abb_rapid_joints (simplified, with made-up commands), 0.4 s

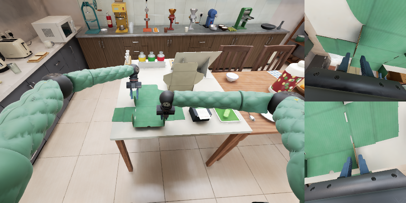R joints 68 41 -93 116 60 -80 78, 655 -104 69, 13 0 -99, -1 -100 0, 20. L joints 77 20 -98 61 107 -100 40, 848 107 82, -57 1 -82, -1 -100 0, 32. Torso joints 783. Base. Head -2 45. Camera 147 -4 744, 70 -3 -71, -4 -100 0
T_ROB_R: MoveAbsJ [68.0,41.5,-93.0,115.6,59.6,-79.6,77.8], v10, fine, tool0;
T_ROB_R: g_MoveTo 20.5;
T_ROB_L: MoveAbsJ [76.9,20.4,-97.8,60.5,107.1,-99.7,40.0], v10, fine, tool0;
T_ROB_L: g_MoveTo 31.5;
Set_torso [783.2];
Set_base [0.0,0.0,0.0];
Set_head [-2.1,44.8];

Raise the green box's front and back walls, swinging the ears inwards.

T_ROB_R: MoveAbsJ [64.3,43.3,-97.8,124.3,24.9,-79.4,91.7], v100, fine, tool0;
T_ROB_L: MoveAbsJ [74.8,18.0,-98.2,55.2,105.9,-98.8,36.8], v100, fine, tool0;
Set_base [-0.1,0.0,0.0];
Set_head [-2.3,44.7];
